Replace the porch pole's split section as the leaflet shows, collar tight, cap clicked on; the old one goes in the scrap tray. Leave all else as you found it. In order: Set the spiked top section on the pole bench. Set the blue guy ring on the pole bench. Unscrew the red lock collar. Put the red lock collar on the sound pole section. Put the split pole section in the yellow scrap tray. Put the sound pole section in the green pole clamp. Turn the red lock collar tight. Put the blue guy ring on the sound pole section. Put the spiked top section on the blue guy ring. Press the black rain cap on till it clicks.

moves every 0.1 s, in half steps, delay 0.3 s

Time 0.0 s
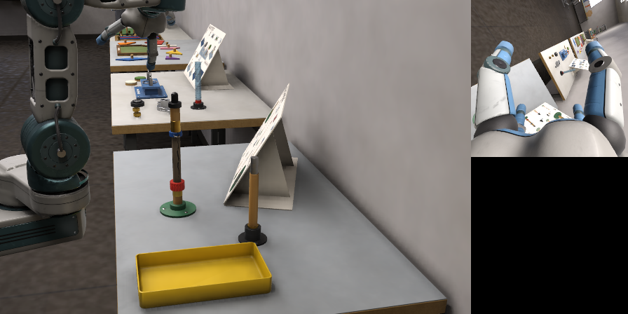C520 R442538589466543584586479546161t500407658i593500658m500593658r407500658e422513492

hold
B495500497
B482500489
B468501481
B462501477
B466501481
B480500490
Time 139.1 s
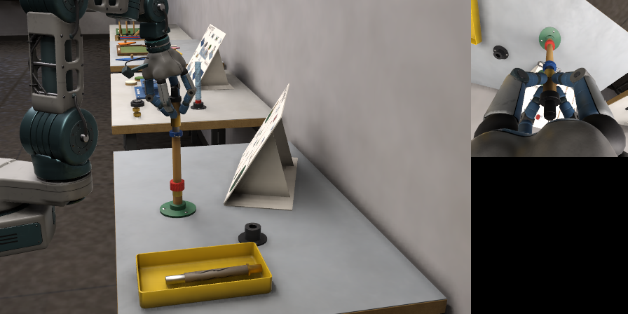C520 R464588581519597514512484598020t500481657i519500657m500520657r480500657e418513510

hold
hold
Rt500505498i492501496m500492496r507501497
Rt500500501i500500501m500501500r501500500
Rt500498500i502500500m500502500r498500500
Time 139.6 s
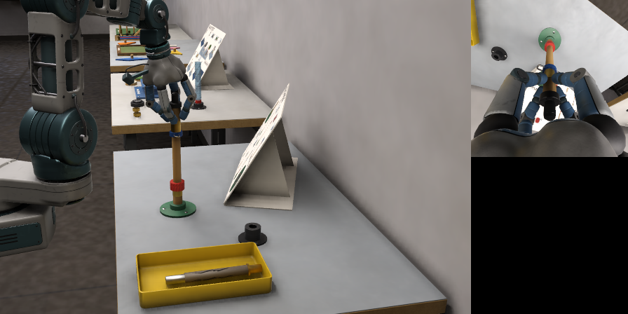C520 R464590581519597514512484598022t500481658i520500657m500521657r479500657e418513510

Rt500496500i504500500m500504500r496500500
Rt500489499i510500499m500510499r490500499
Rt500489500i510500500m500509500r490500500
Rt500493500i507500500m500506500r494500500
Rt500498500
R500490500499500502500
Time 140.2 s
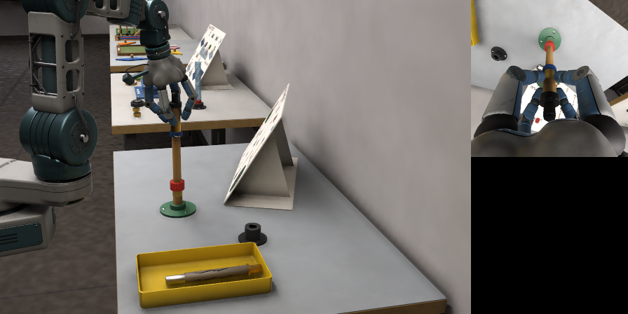C520 R464590581519597514512484598040t500471657i528500657m500529657r471500657e418513510

R500472500496500505500
R500456500496500507500
R503446500495500509500
R501448498493500508500
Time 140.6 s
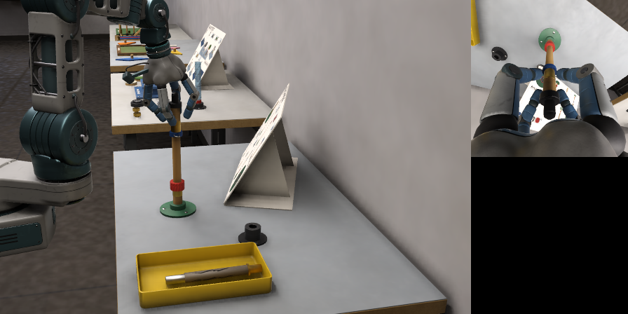C520 R464588581517598513512485598044t500469657i531500657m500531657r469500657e418513511

R502454501495500506500
R500470500496500505500t500511500i488500500m500489500r511500500
hold
R500502500t500511500i489500500m500489500r511500500
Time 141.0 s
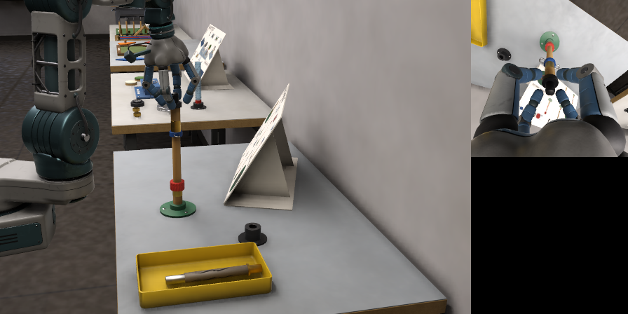C520 R464577581512599510513489599044t500469657i531500657m500531657r469500657e419513513

R502504501t500506497i491500496m500491496r509500496
R502506501t500502500i498500500m500497500r503500500
R500506500t500506498i490500496m500490496r509500496
R498510499t500513494i480500489m500480489r520500489
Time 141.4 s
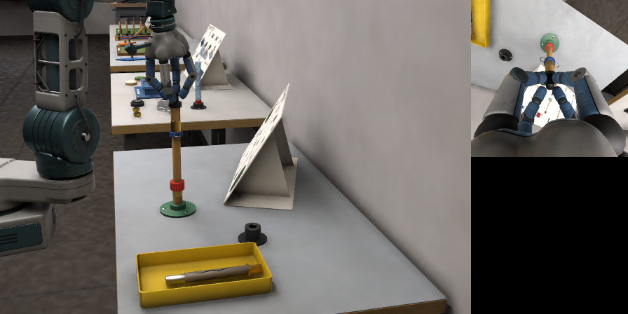C520 R464576581511599509513490599018t500482657i518500657m500519657r481500657e419513514

R500514500t500519489i470500481m500471481r529500481
R500518500t500514492i477500486m500477486r524500486
R501522498t500511493i480500488m500480488r520500488
R501524498t500510494i482500489m500482489r519500489
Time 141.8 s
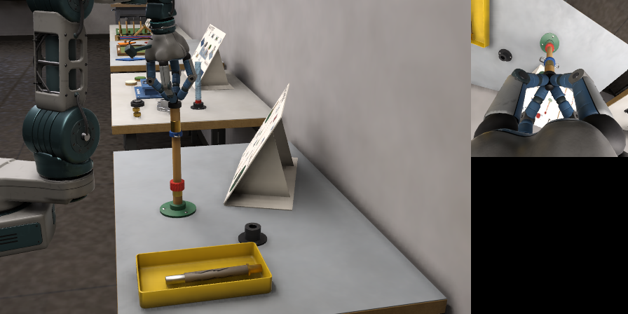C520 R464577581511599509513490599011t500485655i514500655m500515655r484500655e419513514

hold
Rt500513493i478500486m500478486r523500486
Rt500516491i474500483m500474483r527500483
Rt500517490i472500481m500472481r528500481
R501520498t500513493i478500487m500478487r522500487
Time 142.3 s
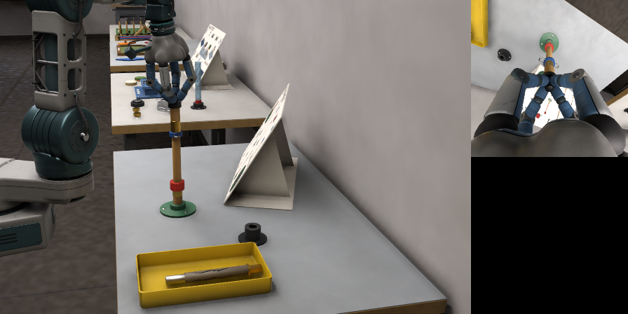C520 R464577581512599510513489599010t500486654i514500654m500515655r485500655e419513514

R501516498t500504498i492500496m500492496r508500496
R501510498t500499500i501500500m500501500r499500500
R501508498t500497500i503500500m500503500r497500500
R501506498t500495500i505500500m500505500r495500500
R501500498t500480502i521500502m500519501r481500501
R500496500t500481503i526500503m500519502r481500502
R500482500i520500502r486500501
